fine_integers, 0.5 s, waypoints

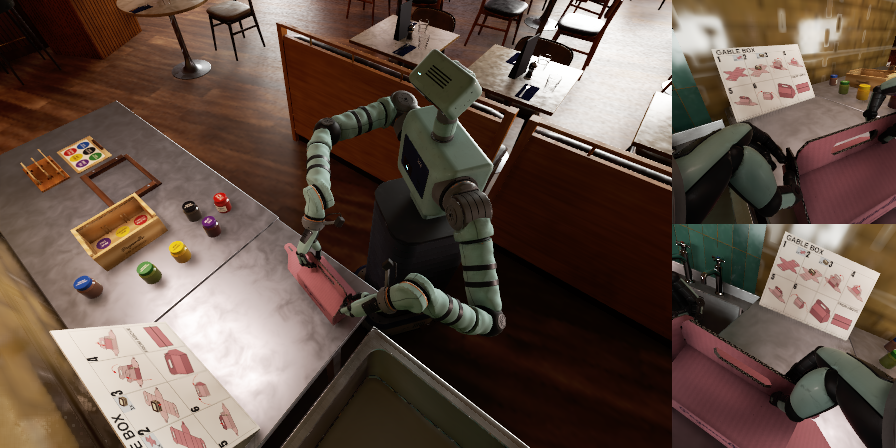R 467 228 1128, -25 30 -92, 91 40 -11, 0, tips 13 34 102, 15 45 103, 4 46 103. L 407 364 1127, 26 -59 -77, -91 -41 0, 5, tips 14 -26 91, 15 -52 91, 5 -36 63. Base. Camera 521 704 1953, -14 -58 -80, -97 25 -1
46664,22770,112765,-15299,-22933,-1569,0,1333,3449,10230,1515,4487,10324,400,4618,10350,40715,36430,112732,22211,-14373,8050,533,1439,-2625,9058,1487,-5196,9138,525,-3641,6272,0,0,0

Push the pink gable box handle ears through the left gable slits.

46618,22785,112456,-15320,-22927,-1522,0,1828,5955,8827,1691,3055,9628,368,4013,10127,40981,35893,112821,22205,-14360,8063,533,1483,-2650,9056,1521,-5210,9139,485,-3696,6269,-4,36,-9
